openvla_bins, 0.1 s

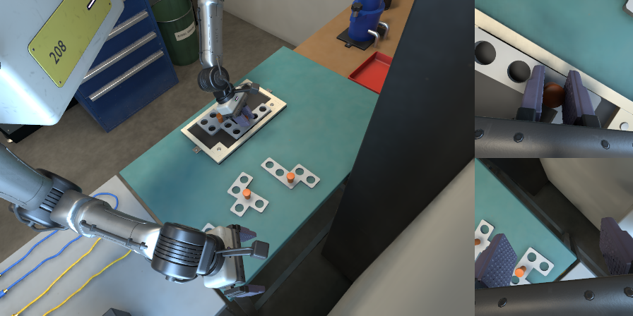R 24 205 597, 67 34 66, 12 83 -55, 94. L 30 -127 997, 58 62 53, -42 79 -45, 23. Base. Camera 820, -12 -54 -83

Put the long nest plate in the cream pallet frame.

128 128 128 128 128 128 255 128 128 129 128 128 129 0 128 128 128
